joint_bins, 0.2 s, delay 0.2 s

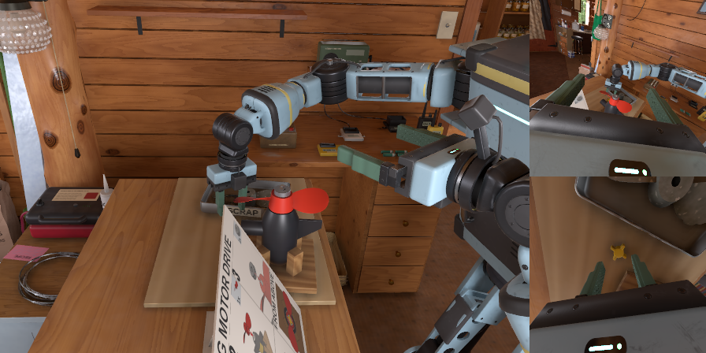R joints 95 42 -96 72 86 -77 -78, 568 -326 83, 3 -1 -100, -94 -33 -2, 48. L joints 54 30 -18 133 -106 58 2, 418 62 428, 41 -91 -7, -91 -41 2, 110. Torso joints 496. Camera 679 519 658, -20 -85 -49, -98 21 3

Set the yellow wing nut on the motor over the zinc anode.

127 127 128 126 129 128 128 111 128 128 128 128 128 128 128 255 128
